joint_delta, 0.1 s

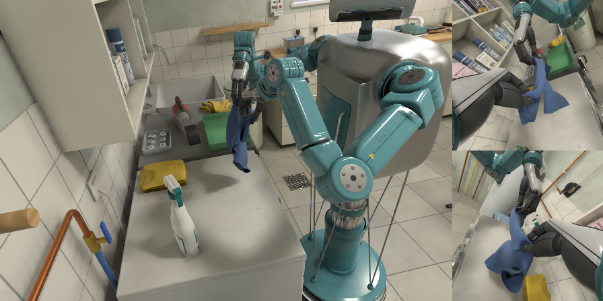R joints 61 35 -29 124 78 -91 7, 415 -107 1178, 7 14 -99, 48 86 16, 0, tips 17 55 122, 22 71 125, 4 65 126. L joints 65 30 -37 124 71 -89 15, 413 56 1178, 8 -15 -99, -50 85 -17, 0, tips 13 -49 123, 19 -63 126, 4 -65 125. Torso joints 373. Base. Camera 578 795 1555, -8 -84 -53, -98 16 -10

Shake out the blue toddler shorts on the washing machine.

R501502502500500498499500t502522487i498478494m501488496 L501502501501501497500499t506472485i501525490m500509496
